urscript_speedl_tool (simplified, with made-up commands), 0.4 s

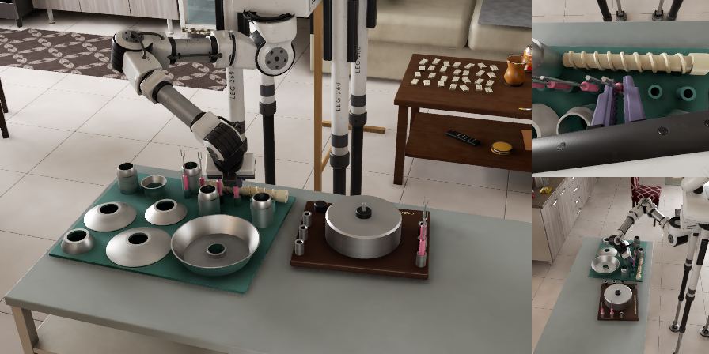R -108 949 1510, 5 82 57, 100 -1 -7, 10. Base. Camera 1024, -2 53 85, 100 4 0

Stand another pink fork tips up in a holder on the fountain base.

speedl(in_tool([0.077, 0.065, -0.142, -0.29, 0.01, 0.40]), a=5)
rq_move(254)
set_base([0.000, 0.000, 0.000])
